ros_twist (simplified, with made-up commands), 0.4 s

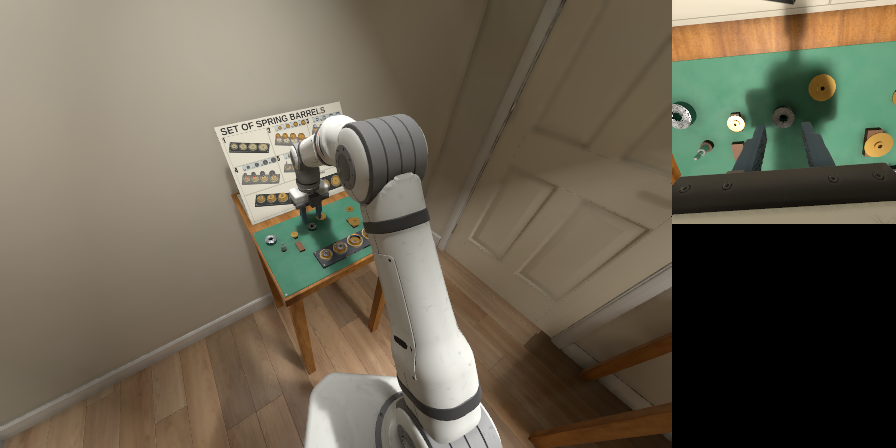R 590 273 54, 1 0 -100, 58 -81 0, 40. Base. Camera 6 155 595, 72 5 -70, 6 -100 0

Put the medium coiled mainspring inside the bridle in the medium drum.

twist: {linear: {x: 0.005, y: 0.006, z: -0.002}, angular: {x: 0.00, y: 0.00, z: 0.00}}
gripper: {position: 0.040}
cmd_vel: {linear: {x: 0.000, y: 0.000}, angular: {z: 0.000}}
